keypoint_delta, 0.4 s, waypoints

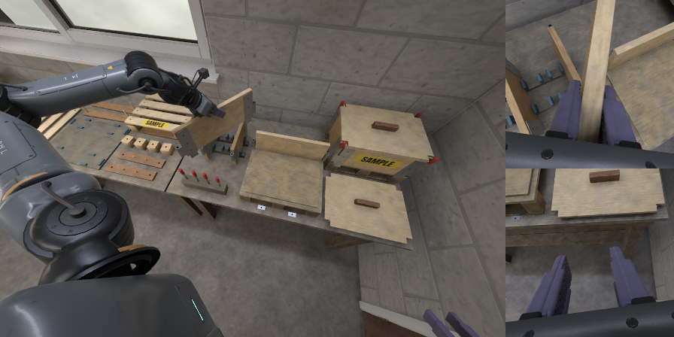R 470 549 -117, 6 71 70, 100 0 -9, 44. L -133 469 531, 48 77 42, 65 0 -76, 22. Base. Head 50 60. Camera 866, 0 87 50, 100 0 0

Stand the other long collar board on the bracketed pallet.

R500500501 L591502421508501466549501440 E500500
